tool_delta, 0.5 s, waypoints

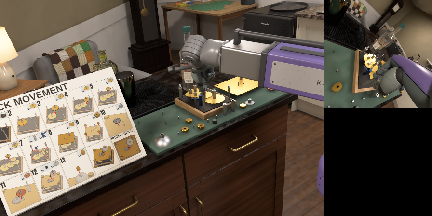R 86 478 1060, 17 98 9, 4 -10 99, 5, tips 14 37 122, 23 55 121, 6 59 123, -8 29 66, -17 31 59. Base. Camera 599, -5 45 89, 99 12 0

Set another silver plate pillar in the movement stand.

R507496541500500500495t501506498i499498500m500497499r500500499l501500501
